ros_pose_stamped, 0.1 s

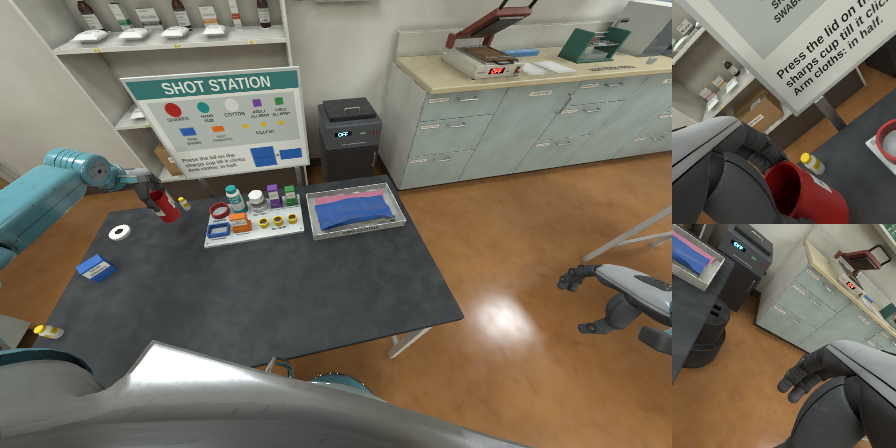R 356 -377 203, 0 0 -100, 100 -1 0, 62, tips 15 8 124, 21 86 125, 4 85 125. L 470 637 136, 0 0 -100, -87 -50 0, 47, tips 15 -14 124, 22 -76 125, 4 -77 125. Base. Camera 125 17 610, 61 14 -78, 22 -98 0
right_pose: {position: {x: 0.3565, y: -0.3766, z: 0.2032}, orientation: {x: 0.709, y: 0.705, z: 0.000, w: 0.002}}
right_gripper: {position: 0.0622}
right_thumb: {thumb_x: 0.0147, thumb_y: 0.0082, thumb_z: 0.1244}
right_index: {index_x: 0.0214, index_y: 0.0855, index_z: 0.1251}
right_middle: {middle_x: 0.0039, middle_y: 0.0853, middle_z: 0.1255}
left_pose: {position: {x: 0.4696, y: 0.6371, z: 0.1357}, orientation: {x: 0.866, y: -0.500, z: 0.000, w: 0.001}}
left_gripper: {position: 0.0472}
left_thumb: {thumb_x: 0.0151, thumb_y: -0.0145, thumb_z: 0.1244}
left_index: {index_x: 0.0216, index_y: -0.0765, index_z: 0.1252}
left_middle: {middle_x: 0.0040, middle_y: -0.0768, middle_z: 0.1254}
base: {forward: 0.0000, left: 0.0000, turn_left: 0.000}

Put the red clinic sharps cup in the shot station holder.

right_pose: {position: {x: 0.3567, y: -0.3763, z: 0.2031}, orientation: {x: 0.709, y: 0.705, z: 0.000, w: 0.001}}
right_gripper: {position: 0.0627}
right_thumb: {thumb_x: 0.0148, thumb_y: 0.0084, thumb_z: 0.1244}
right_index: {index_x: 0.0213, index_y: 0.0853, index_z: 0.1251}
right_middle: {middle_x: 0.0041, middle_y: 0.0849, middle_z: 0.1255}
left_pose: {position: {x: 0.4947, y: 0.6062, z: 0.1373}, orientation: {x: 0.868, y: -0.496, z: 0.000, w: 0.001}}
left_gripper: {position: 0.0324}
left_thumb: {thumb_x: 0.0160, thumb_y: -0.0252, thumb_z: 0.1233}
left_index: {index_x: 0.0213, index_y: -0.0689, index_z: 0.1242}
left_middle: {middle_x: 0.0042, middle_y: -0.0735, middle_z: 0.1239}
